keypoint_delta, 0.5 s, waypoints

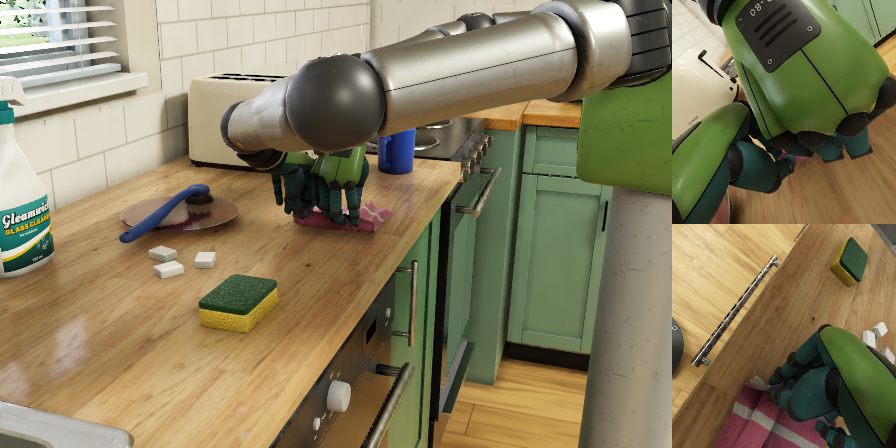R 27 358 1081, 6 97 23, -34 24 -91, 0, tips 14 34 124, 22 46 124, 3 47 125, -13 47 122, -27 49 109. L -53 359 1119, 10 97 22, -35 24 -91, 0, tips 17 -44 121, 21 -58 125, 4 -55 124, -13 -53 122, -27 -54 110. Camera 391, 0 32 95, 100 -1 0

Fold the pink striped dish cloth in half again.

R495512487500499501500499501t504522492i498489494m501495497r500500500l500500500 L495511488499502496502500504t500488495i499511496m500504498r500500500l500500500
